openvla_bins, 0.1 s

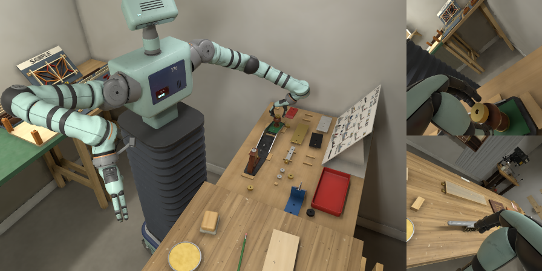R -221 184 837, 5 77 63, 28 60 -75, 81, tips 13 -10 103, 18 89 104, 3 90 105. L 411 -111 1679, 5 78 63, 98 10 -19, 38, tips 12 -13 105, 21 -63 105, 6 -64 105. Base. Camera 1081, -5 -77 -63

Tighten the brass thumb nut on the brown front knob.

128 128 128 128 128 128 255 128 128 128 128 128 128 128 128 128 128 128 128 128 128 128 117 129 127 128 128 128 128 128 129 128 128 128 128
